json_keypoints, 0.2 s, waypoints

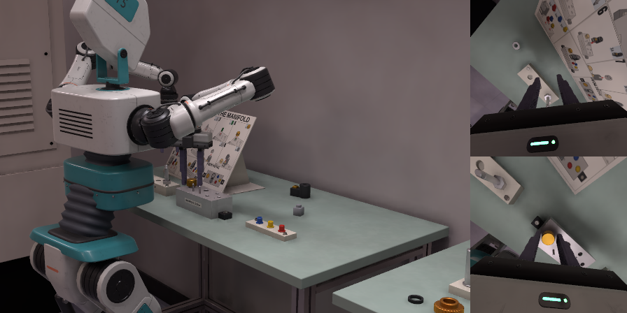R 321 -71 900, 0 0 -100, 44 -90 -1, 43. L 440 175 956, 0 0 -100, 79 -61 0, 44. Base. Camera -1121 -1632 1462, 71 67 -22, 69 -73 0
{"right": {"points": [321.1, -72.0, 1020.0, 307.0, -43.3, 900.2, 334.8, -99.6, 899.9]}, "left": {"points": [440.3, 174.7, 1076.2, 465.4, 155.5, 956.1, 414.7, 194.5, 956.3]}, "base": [0.0, 0.0, 0.000]}

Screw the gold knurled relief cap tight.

{"right": {"points": [320.4, -71.2, 1020.0, 312.3, -63.9, 900.0, 329.4, -78.9, 900.1]}, "left": {"points": [440.1, 174.8, 1076.3, 465.2, 155.5, 956.2, 414.5, 194.6, 956.4]}, "base": [-0.1, 0.1, 0.000]}
